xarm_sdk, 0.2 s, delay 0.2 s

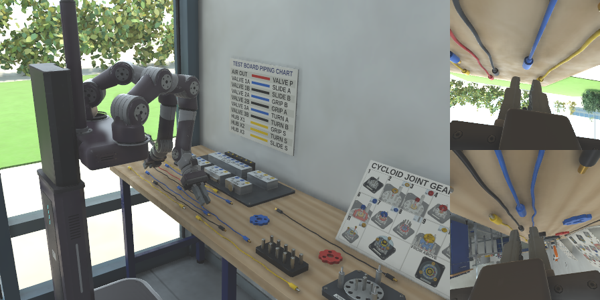R 304 -285 793, -1 -77 -64, 100 -2 0, 14. L 310 214 788, 0 77 -64, -100 1 1, 16. Base. Camera -550 -1593 1517, 56 77 -31, 81 -59 1
right.set_servo_cartesian([304.3, -284.6, 793.2, 179.7, 50.5, 88.7])
right.set_gripper_position(128)
left.set_servo_cartesian([310.2, 214.0, 788.4, 179.0, 50.1, -91.3])
left.set_gripper_position(145)
base.move(0.0, 0.0, 0.0)

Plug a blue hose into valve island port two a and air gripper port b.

right.set_servo_cartesian([303.2, -284.2, 765.8, 179.5, 50.4, 88.7])
left.set_servo_cartesian([310.9, 213.5, 761.2, 179.2, 49.8, -91.2])
